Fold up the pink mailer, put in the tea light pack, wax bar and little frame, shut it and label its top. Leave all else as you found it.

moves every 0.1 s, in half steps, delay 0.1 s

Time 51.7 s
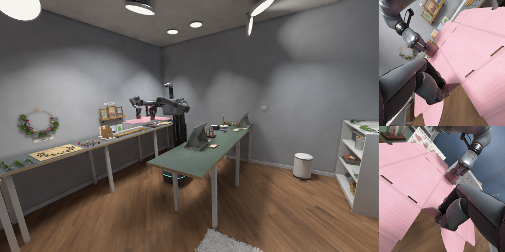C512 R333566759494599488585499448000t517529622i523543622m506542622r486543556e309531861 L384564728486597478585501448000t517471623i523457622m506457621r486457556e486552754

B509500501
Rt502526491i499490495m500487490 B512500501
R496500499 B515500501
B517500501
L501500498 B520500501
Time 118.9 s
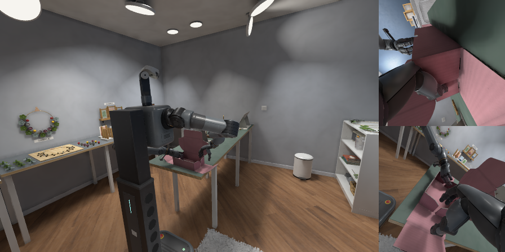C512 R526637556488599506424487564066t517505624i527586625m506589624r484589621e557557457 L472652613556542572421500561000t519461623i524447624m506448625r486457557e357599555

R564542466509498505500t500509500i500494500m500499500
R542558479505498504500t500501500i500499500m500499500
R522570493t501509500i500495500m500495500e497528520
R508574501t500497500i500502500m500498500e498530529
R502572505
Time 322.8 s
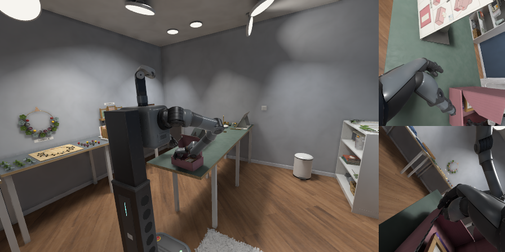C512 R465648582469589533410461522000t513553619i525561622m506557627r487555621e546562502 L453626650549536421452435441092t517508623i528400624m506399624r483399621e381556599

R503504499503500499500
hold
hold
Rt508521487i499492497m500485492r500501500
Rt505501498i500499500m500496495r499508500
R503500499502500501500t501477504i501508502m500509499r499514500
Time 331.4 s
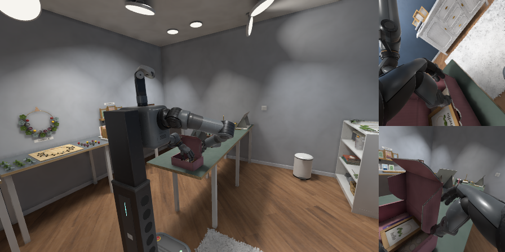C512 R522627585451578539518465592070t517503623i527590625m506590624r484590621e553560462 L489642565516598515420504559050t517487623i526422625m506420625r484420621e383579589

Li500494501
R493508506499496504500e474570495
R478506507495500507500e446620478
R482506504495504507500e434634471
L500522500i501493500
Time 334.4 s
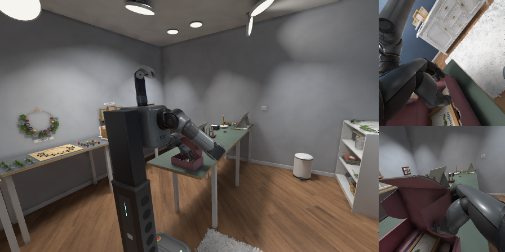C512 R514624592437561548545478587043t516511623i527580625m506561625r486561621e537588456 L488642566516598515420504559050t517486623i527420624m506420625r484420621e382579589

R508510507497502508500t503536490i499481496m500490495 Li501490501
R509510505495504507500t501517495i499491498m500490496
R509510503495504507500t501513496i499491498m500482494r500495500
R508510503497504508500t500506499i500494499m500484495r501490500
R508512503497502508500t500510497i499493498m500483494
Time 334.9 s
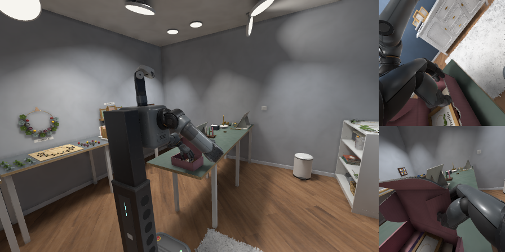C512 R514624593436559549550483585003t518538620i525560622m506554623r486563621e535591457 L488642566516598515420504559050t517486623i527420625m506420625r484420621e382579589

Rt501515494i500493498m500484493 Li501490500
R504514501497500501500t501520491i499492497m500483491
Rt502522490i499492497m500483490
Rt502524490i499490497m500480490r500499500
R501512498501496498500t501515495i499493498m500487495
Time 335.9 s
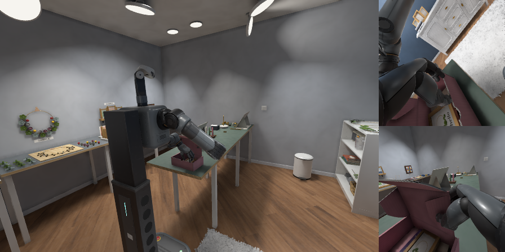C512 R513623591440566546539474588007t518534621i525560622m506555625r487557621e538587456 L488642566516598515420504560050t517486624i527420625m506420625r484420621e382579589

R514508480499484478500t499492501i501509501m500510500r499509500 Lt500500499
R517512483498488482500t499483502i502519502m500521500r498517500
R518518485499490487500t499475502i502527501m500528498r498520500 Li501492500
R519518488499492491500t500473501i503531499m500522500r499516500
R522516493500490494500t500485501i502516500m500514500r499514500
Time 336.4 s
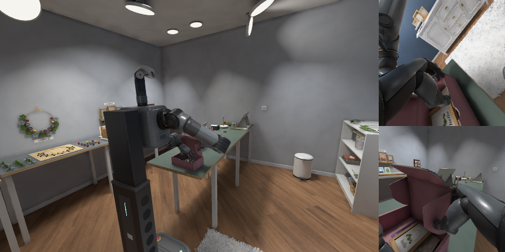C512 R515625586448576540524468592055t517512623i527586624m506580624r485577622e544578455 L488642566516598515420504560051t516486623i527419625m506420625r484420621e382579589

R525512496502490494500t500497500i500501500r499510500 Lt502500500
R525510496503492497500i499493501 Li501492501
R518508498i499493501
Ri500495500 Li501493501
Ri500497500
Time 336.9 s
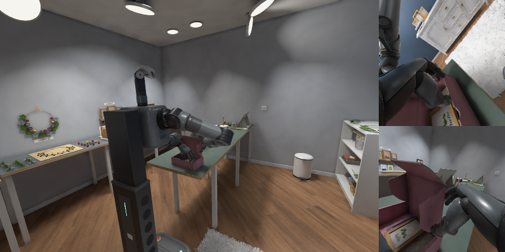C512 R519626585450577539520466592069t517504623i528591625m506589624r484589621e550568458 L488642566516598515420504560051t516487623i527419625m506420625r484420621e383579589

hold
Lt502500501
hold
R511508500
R513510500 Li501493500
Lt502500500
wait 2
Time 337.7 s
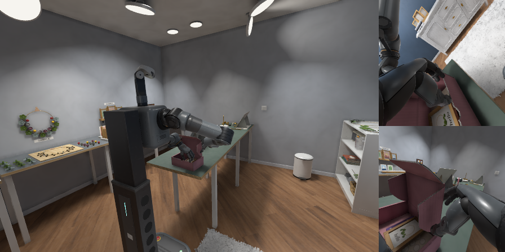C512 R520626585450577539520466592068t517504623i527589625m506589624r484589621e550567458 L488642566516598515420504560051t517487624i527420625m506420625r484420621e383579589

R522508493500496500500t500505500i500495500m500496500r500497500 L500508500t502505500i501489500m500496500r500496500
R536508483t500506500i499494500m500495500r500496500 L498494499t502512499i502482499m500490500r499490500
R550520467495500507500t500506500m500495500e498502493 L500480500501500503500t502520499i502478498m500486500r499485500
R559514473498496499500t500505500i499495500m500495500r500496500e498504495 L500470500t502525497i501487499m500483500r498483500
R550504474502492501500t500505500i500495500m500495500r500496500e491522490 L488468504498502499500t499513499i500496500r499489500
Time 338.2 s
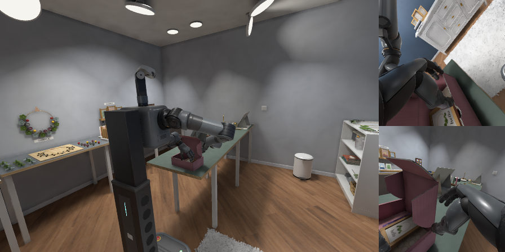C512 R525627581452579539520467592058t517509623i527583625m506585624r484586621e552561457 L488640566515598516420502560075t518497624i528402624m506410625r484410621e382578590

R550510452502488501500t500504500i500495500m500495500r500495500e486524476 L464470523491504497500t498503500i500503501
R542516437506478489500t500504500i500495500m500495500r500495500 L440476542483504494500
R511512436512464479500t500504500i500495500m500495500r500495499 L421484552477504492500t499497501i500502501
R480510437515454471500t500504500i500495500m500495500r500495499 L412490559476502491500e381410488
R463508439516448468500t500504500i500495500m500495500r500495500 L411492563476502489500e391432473
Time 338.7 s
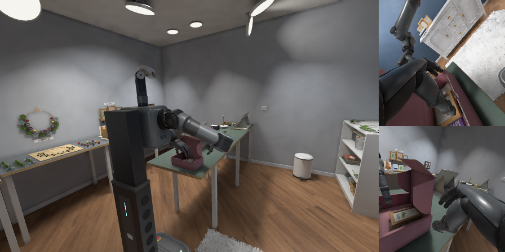C512 R531627569450579536502460592045t517516623i526576625m506577624r485579621e544573445 L476632574519598504422513561093t517509623i529399624m506399625r483399621e368565593

R456508441516446468500t500504500i500495500m500495500r500495500 L411494563476502489500e401454462
R453510442516448468500i500495500m500495500r500495500 L413492564476502489500e416474456
R448512445516448468500t500504500i500495500m500495500r500495500 L415490565478502490500e432486458
R433516450515450465500t500504500i500495500m500495500r500495500 L418488568478502490500e448490466
R418522461513458464500t500504500i500495500m500495500r500495500 L426488575481502493500e468494478
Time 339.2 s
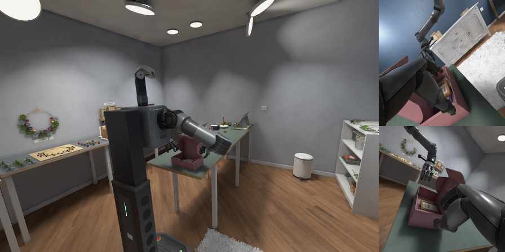C512 R518629553460587528449453572032t517521623i525568625m506569624r485571621e541573439 L451628591530594484425534557092t517508623i529399625m506399625r483399621e349555587

R407528481511470466500t500504500i500495500m500495500r500495500 L440488589489502496500
R403530498510482472500t500504500i500495500m500495500r500495500 L462490593489496500500
R400528510511492476500t500504500i500495500m500495500r500495500e500528534 L490492586476482508500
R398526516509496480500t500504500i500495500m500495500r500495500e482560538 L516494572463468514500
R396524522511498481500t500504500i500495500m500495500r500495500e456596539 L531500556456464516500
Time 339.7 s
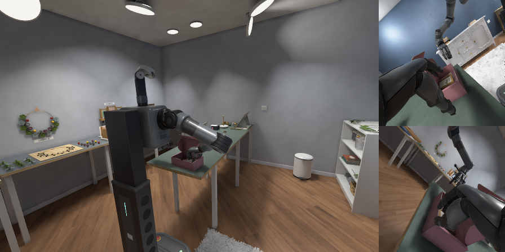C512 R492635550480593530422466552018t517527623i525561625m506562625r486563621e542572439 L438624614534589470424545547092t517508623i529399625m506399625r483399621e350556587

R400526527513500481500t499504500i500495500m500495500r500495500 L535502543453462517500e535540509
R411528533514500484500t499505500i499495500m500495500r500495500 L536504535455462518500e528546500
R422534538514502486500t500505500i500495500m500495500r500495500 L536504530456460516500e521542495
R434538546517502489500t500505500m500496500r500495500 L538504529456460516500e521536495
R445538552518502492500t500505500m500497500r500496500 L540504530456460516500e520528497
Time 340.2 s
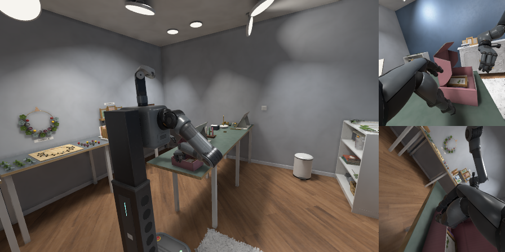C512 R467642559495591541417474549004t517533624i524553625m506554625r487556621e528593445 L447623625536576446409542498092t517508623i529399625m506399625r483399621e359565589

R454540551519500494500t500505500 L538506529456462516500
R465542544518500496500t500505500 L538504529456462516500e515518499
R481544535520500499500t500504500 L539502527456460516500e511518498
R496540528518500502500t501511496i499493497m500497498 L538504525456460516500
R510530525512500502500t503523489i499486493m500493496 L538504525456462516500
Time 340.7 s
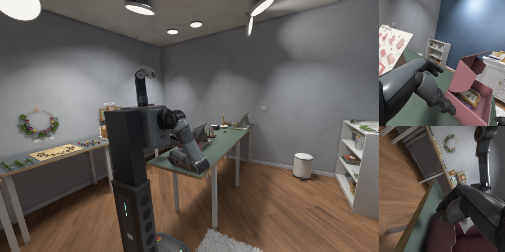C512 R454651573500583556416469545000t517539624i524552625m506551625r487552621e513605453 L457623633549555433414517452092t517508623i529399625m506399625r483399621e364570589

R516518521506500502500t503523489 L542502526456462516500
R513510511502500501500t503515494i499491496m500496498 L544502525457462514500
Rt502505498i500496498m500499499 L547502522461464513500
Rt501499500i500499500m500501500 L558502517468470512500
Rt500499500 L567500508474480512500e535488515
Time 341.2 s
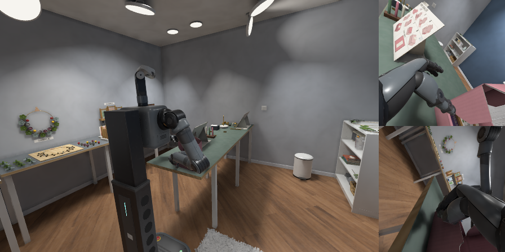C512 R456655578499580560416466543000t516543622i524552624m506550624r487552621e514605457 L468623641566535434436481426092t517508623i529399625m506399625r483399621e368568592

L573504486480490514500e538486518
Rm500499500 L571506469481498517500
L561510454480502520500
L550510450479504522500
L532512448484504522500
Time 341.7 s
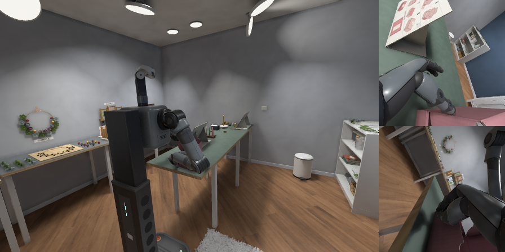C512 R456655578499580560416466543000t516540623i524552625m506551624r487552621e514605457 L486624636567530432446457427092t517508623i529399625m506399625r483399621e380563597

L517512449492506516500
L498508454501508509500
Rt501502499 L487506461507508505500
L489504477e465496496
Lt498503499
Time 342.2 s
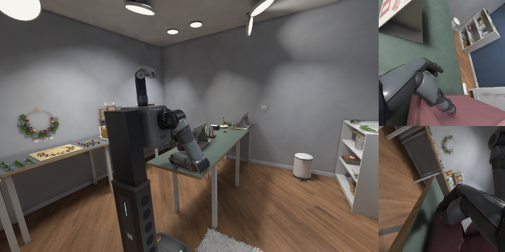C512 R456655578499580560416466543000t516540623i524552625m506550624r487552621e514605457 L488626625559534427449447433090t518506624i529399625m506399625r483399621e381557599

hold
hold
L497512486498502506500t498504499
Ri500498499 L487524476497506509500
L484532473493506512500
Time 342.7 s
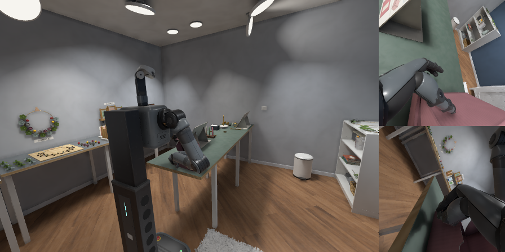C512 R456655578499580560416466543000t516540622i524552625m506550624r487552621e514605457 L487627623558535427449446433091t518506624i529399625m506399625r483399621e381556599

L486534474493506512500t497503499
L487534476493506512500t496502499
L489534479493506512500
L495522485495504507500
Lt496498500
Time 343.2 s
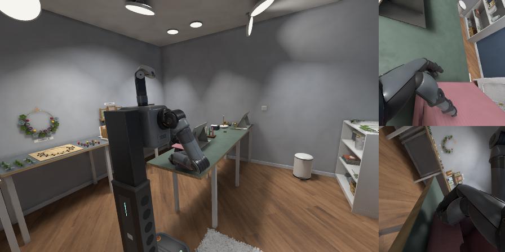C512 R456655578499580560416466543000t516540622i524551624m506550624r487552621e514605457 L482635617550536421452436440095t518511623i529399625m506399625r483399621e383557599

Lt496497500
hold
Rt501503500i500497499 Lt496496501
Lt497496501
R499490491497500503500 Lt497495501
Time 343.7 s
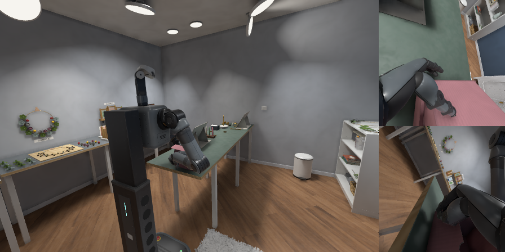C512 R456655578499580560416466543000t516540623i524551624m506550624r487552621e514605457 L482636617549536421452435441095t517510622i529399625m506399625r483399621e383558599

R489460472488502510500
R483434460479502516500i500498499 L501502496
R490416464479502518500 Lt498496500
R498408476479500518500t500502499e484514522 Lt498496500
R506404489479500516500 Lt498495501
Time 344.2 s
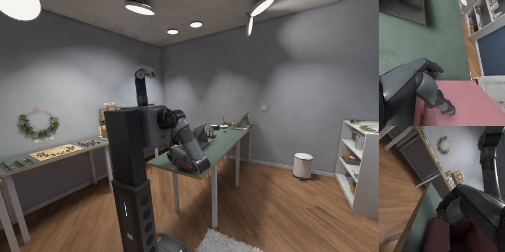C512 R452641571492586550420464549000t516541623i524552624m506551624r487552621e515603452 L482636617549536420452435441092t516507623i529399625m506399625r482398621e383558599

R511412500480500514500
R512430509483500513500i500498500 L503502497504502500500t499496501r500501500
R512448513487500512500 L504502495508502496500t499497500
R515464518490500509500 L503502492511504493500r500501500
R515478518493500506500 L503502492511504493500
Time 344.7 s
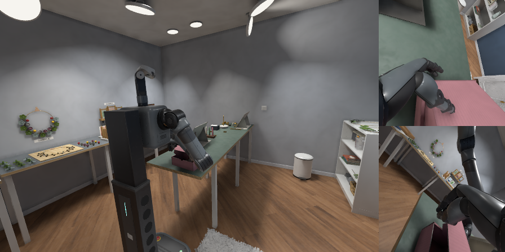C512 R453619571481591536425463555000t516541623i524552625m506551624r487552621e520603458 L482636617548537421451437440089t516505624i529399625m506399625r483399621e382558599

R511492510t501503500i500497499 Lt499498500
Lr500499500
hold
hold
hold
R514524509499498502500
